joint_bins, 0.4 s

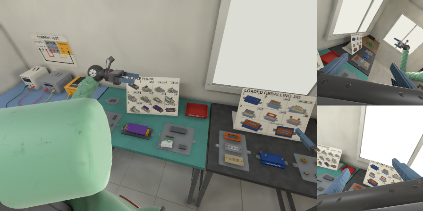R joints -14 45 54 136 -96 56 -30, 524 -557 504, 94 32 -7, 32 -85 41, 110. L joints 32 41 -10 120 -72 62 -13, 688 186 466, 21 -97 -13, -91 -24 32, 110. Torso joints 742. Base. Camera 50 -183 916, 70 26 -67, 32 -95 -4

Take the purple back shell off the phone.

141 132 77 122 92 104 137 255 128 128 128 128 128 128 128 255 128 128 128 128
